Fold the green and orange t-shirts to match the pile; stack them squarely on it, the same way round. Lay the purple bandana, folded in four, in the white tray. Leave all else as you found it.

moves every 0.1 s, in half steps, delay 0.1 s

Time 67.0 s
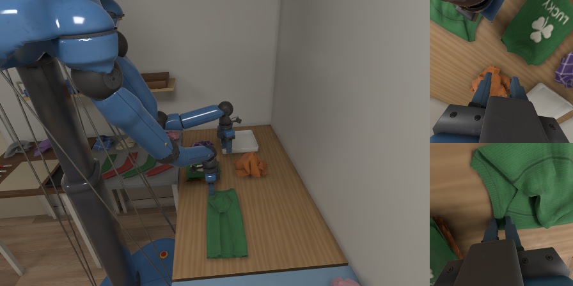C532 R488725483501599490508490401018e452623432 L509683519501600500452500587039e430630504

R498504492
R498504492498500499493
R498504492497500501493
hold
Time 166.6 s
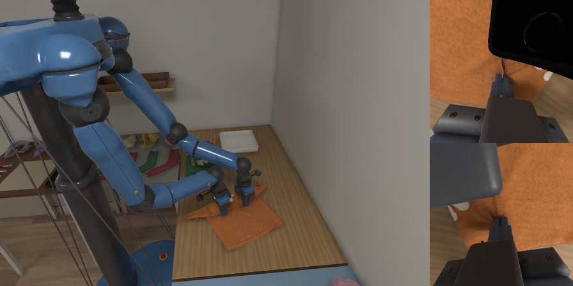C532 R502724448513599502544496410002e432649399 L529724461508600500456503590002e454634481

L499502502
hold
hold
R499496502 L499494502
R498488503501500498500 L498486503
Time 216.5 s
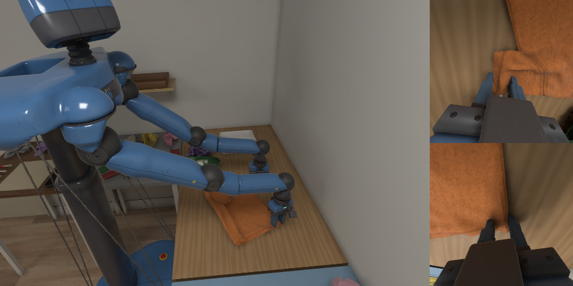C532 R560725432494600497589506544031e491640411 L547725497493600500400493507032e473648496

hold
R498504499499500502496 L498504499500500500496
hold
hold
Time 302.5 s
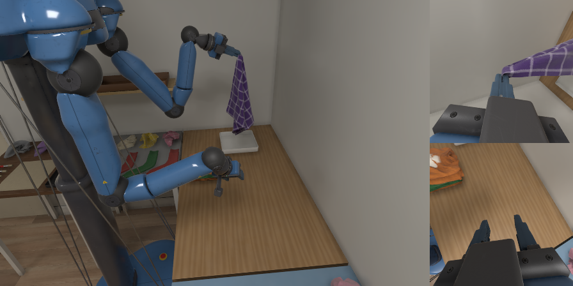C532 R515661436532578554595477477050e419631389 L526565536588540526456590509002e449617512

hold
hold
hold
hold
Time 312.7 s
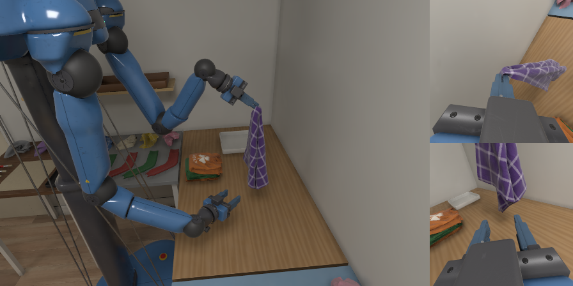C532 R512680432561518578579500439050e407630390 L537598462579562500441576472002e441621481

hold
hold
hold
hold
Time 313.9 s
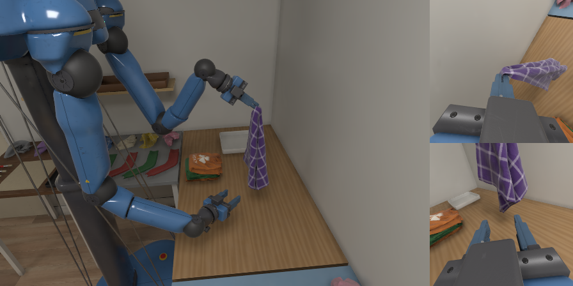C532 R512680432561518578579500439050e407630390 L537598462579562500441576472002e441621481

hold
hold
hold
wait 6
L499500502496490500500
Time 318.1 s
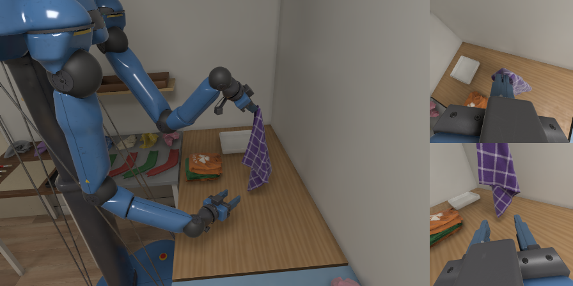C532 R512680432561518578579500439050e407630390 L536604469555569548533535412002e449614471

L501502503494480494500
L500502504494480494500
L498502503492482495500
L498504503492482495500
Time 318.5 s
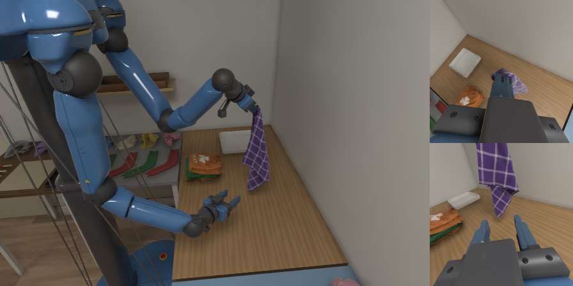C532 R512680432561518578579500439050e407630390 L536604470550568553548529417002e451613470

L500504504493480493500
L500502504493480493500
L498500503492480495500
L499502502492480495500
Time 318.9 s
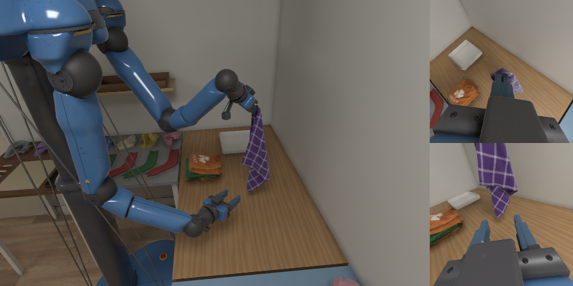C532 R512680432561518578579500439050e407630390 L535605471545570556562520425002e453611469

L499504502493482493500
L499502502496490495500
hold
hold
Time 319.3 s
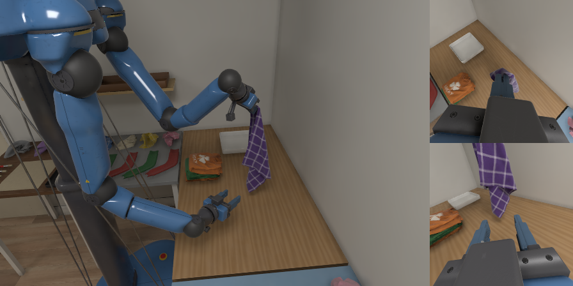C532 R512680432561518578579500439050e407630390 L535606471542571557571514431002e453611469

L500498500
hold
hold
hold
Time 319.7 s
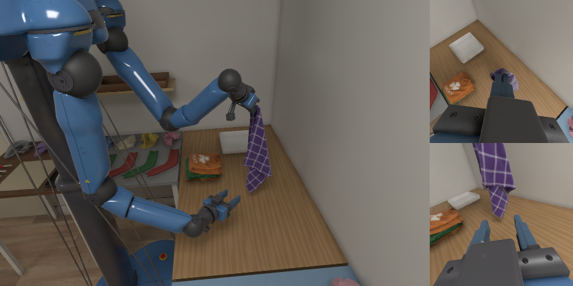C532 R512680432561518578579500439050e407630390 L535606471542571557571515431002e454610469

hold
hold
hold
hold
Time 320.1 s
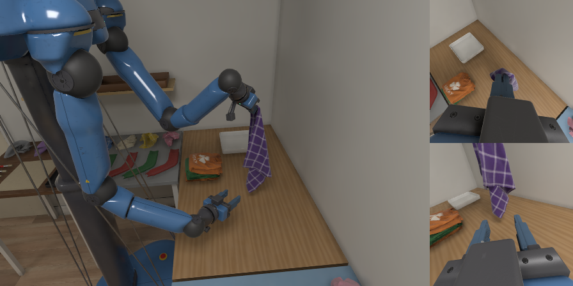C532 R512680432561518578579500439050e407630390 L535606471542571557570515431002e454610469

hold
hold
hold
hold
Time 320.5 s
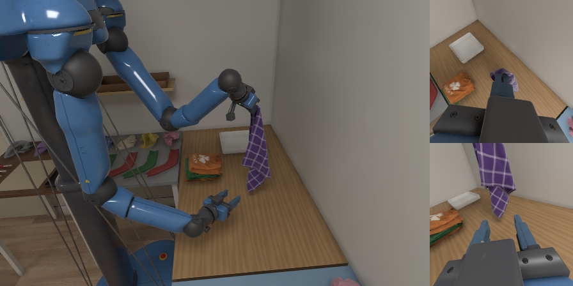C532 R512680432561518578579500439050e407630390 L535606471542571557570515431002e454610469

hold
hold
hold
hold
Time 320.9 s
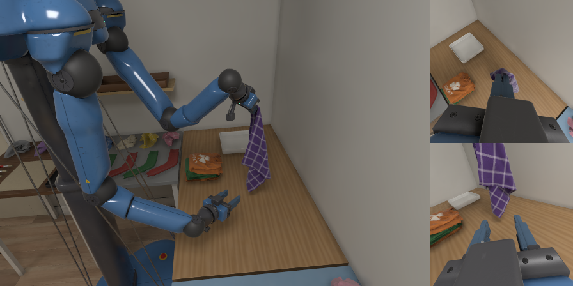C532 R512680432561518578579500439050e407630390 L535606471542571557570515431002e454610469

hold
hold
hold
hold
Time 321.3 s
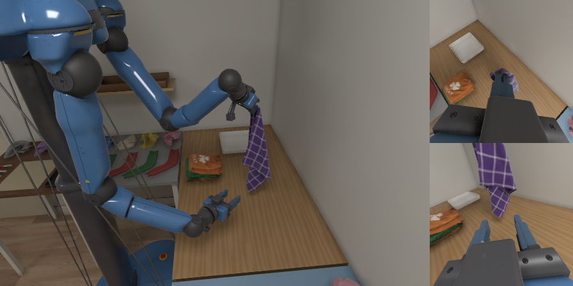C532 R512680432561518578579500439050e407630390 L535606471542571557570515431002e454610469

hold
hold
hold
hold
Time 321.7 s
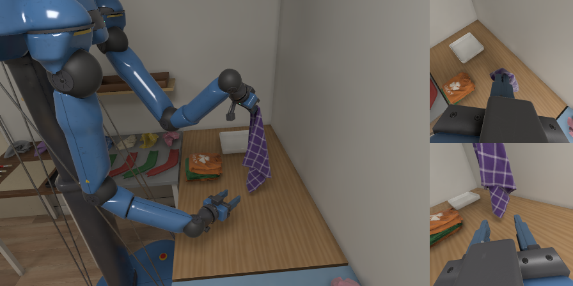C532 R512680432561518578579500439050e407630390 L535606471542571557570515431002e454610469

hold
hold
hold
R498496499 L502500494496496495500
R499492497500502500503 L501500487493492493500
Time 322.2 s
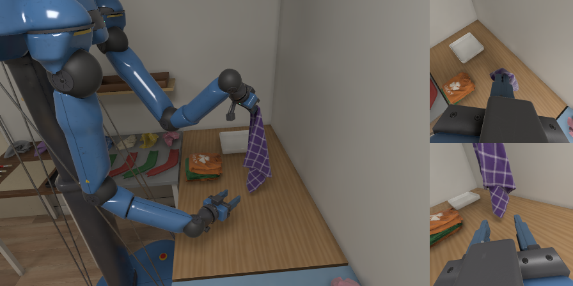C532 R512680432561518578579500439050e407630390 L535606471542571557571514431002e454610468

R500492496500504500500 L503498483492490490500
R499492497 L503498483492490490500
R499492497500502500500 L502500485492492490500
R499490497500504500504 L502500485492492490500
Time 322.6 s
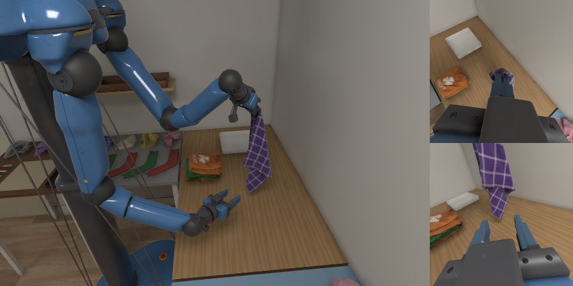C532 R512678431562518576578500437050e406630390 L536606468543571556576506435002e454610467

R499490497 L502500485492492490500
R499492497501504498500 L502500485491492492500
R500492496 L503500483491492492500
R499492497500502500500 L503498483492492490500
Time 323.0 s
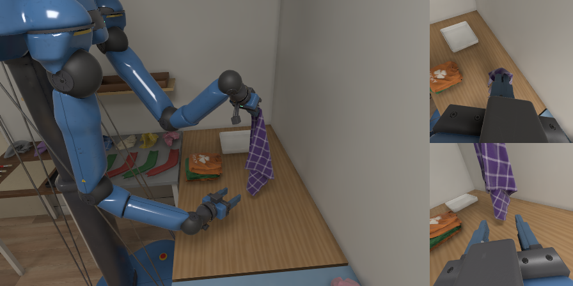C532 R512677430564517575576499435054e404629390 L537606464544571554580496440002e454609466

R499492497500504500500 L505498484492492490500
R499492497500504500503 L504500486492490490500
R499490497 L502500485492490490500
R499490497500502500504 L502498485494492491500
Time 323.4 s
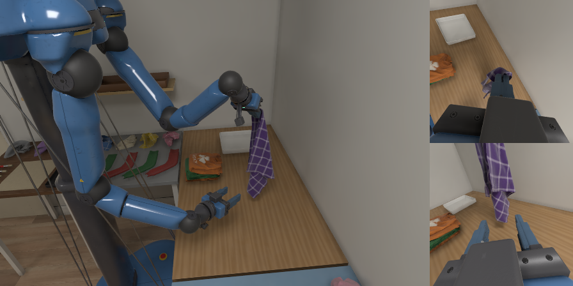C532 R512675429566517573574500433054e402629390 L538606461546571553583487446002e454608465

R500492496500504500500 L502498485493492493500
R502492497 L503500483491492492500
R499492497500502500500 L503500483492492490500
R499492497500504500500 L502500485492492490500
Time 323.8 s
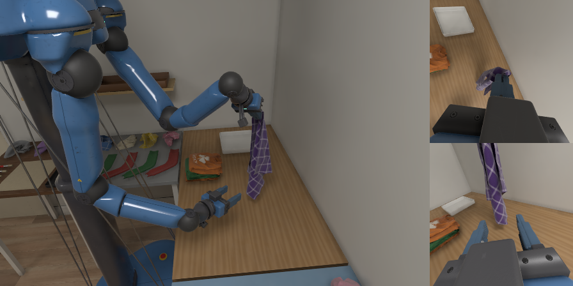C532 R512673429567517572573499432058e401629390 L539606457547572552585478452002e455607463

R499490497500504500503 L504498486492492490500
R499490497 L504498486492490490500
R499492497500502500500 L502500485492490490500
R500492496500504500500 L503500483492492490500
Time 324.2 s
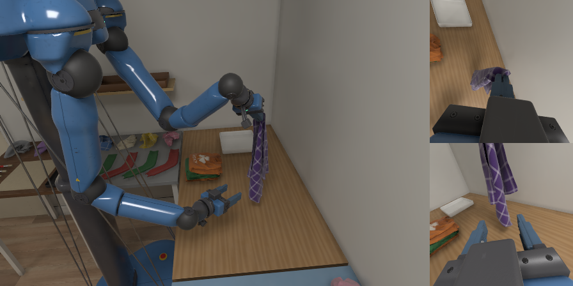C532 R512671428569518570571500430061e398628390 L540606453549571550586468461002e455606461

R499492497500504500500 L503498483492492490500
R499492497 L502498485494492491500
L501500491496496495500
L501500498
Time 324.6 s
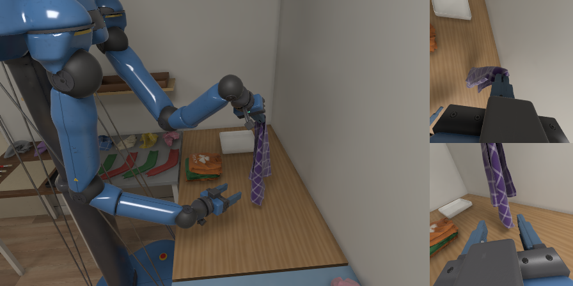C532 R512669427570518569570500429061e397628391 L540606450551570550586461468002e455606460

R500498500500502500500
hold
hold
hold
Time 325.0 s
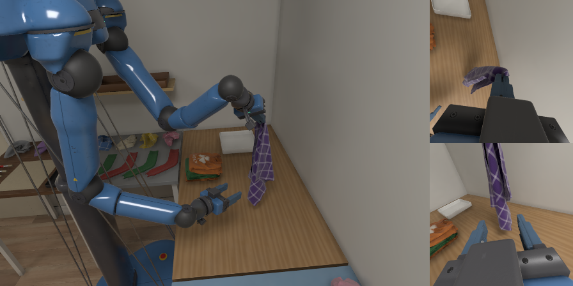C532 R512669427571518568569500428061e397628390 L541606450551571549586460468002e455606460

hold
hold
hold
hold
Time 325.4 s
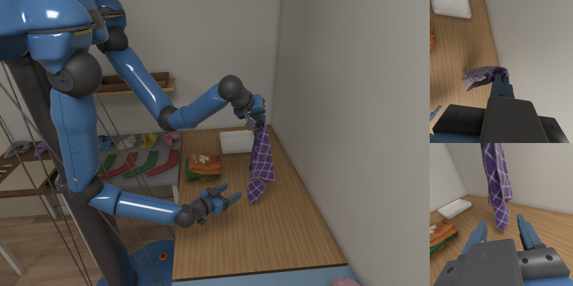C532 R512669427571518568569500428061e397628390 L541606450551570549586460468002e455606460

hold
hold
hold
hold
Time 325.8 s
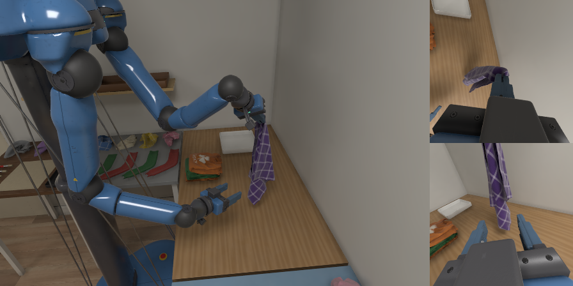C532 R512669427571518568569500428061e397628390 L541606450551571549586461468002e455606460

hold
hold
hold
hold
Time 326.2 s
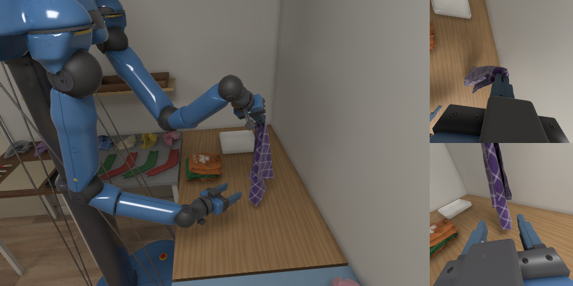C532 R512669427571518568569500428061e397628390 L541606450551571549586461468002e455606460

hold
hold
hold
hold
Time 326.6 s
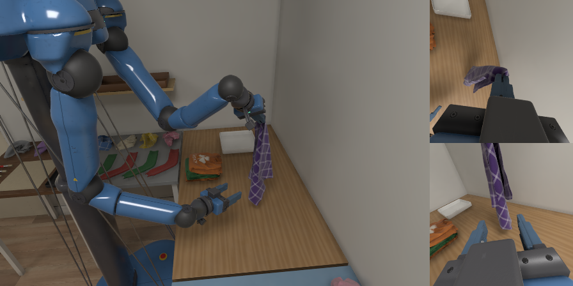C532 R512669427571518568569500428061e397628390 L541606450551571549586461468002e455606460

hold
hold
hold
hold
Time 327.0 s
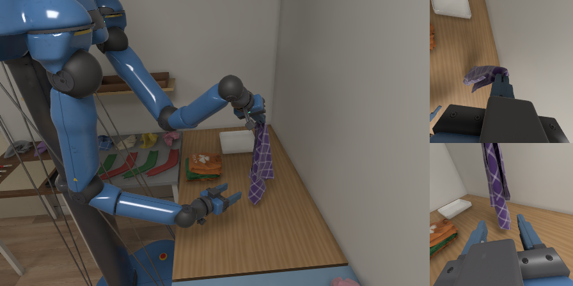C532 R512669427571518568569500428061e397628390 L541606450551571549586461468002e455606460

hold
hold
hold
hold
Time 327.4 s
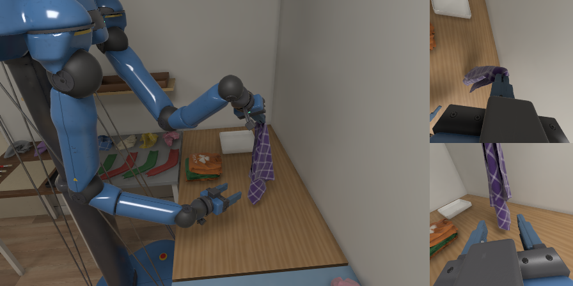C532 R512669427571518568569500428061e397628390 L541606450551571549586461468002e455606460

hold
hold
hold
R514494509500498500495
R526488514499498502488
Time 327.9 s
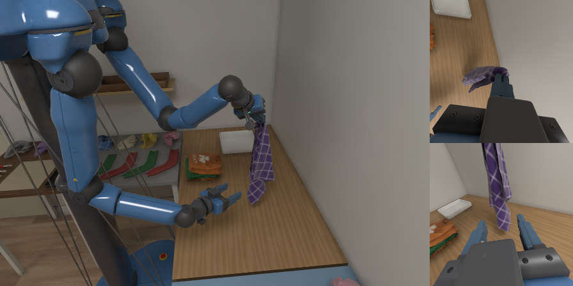C532 R512669427571518568569500428061e397628390 L541606450551571549586461468002e455606460

R533486516498498503500
R532486513499498502482
R529488514499498502500
R528490515496498502493
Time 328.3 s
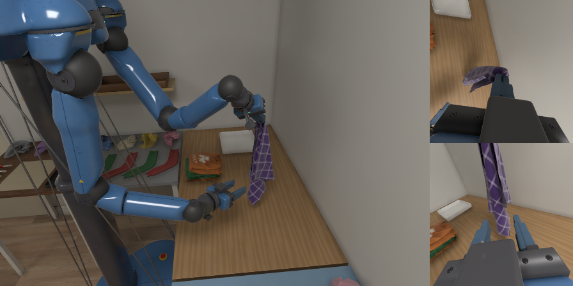C532 R520666431569519569571500429043e404630389 L541606450551571549586461468002e455606460

R525492516
R524494515499498502494
R521496516499498502500
R523496517499498502500
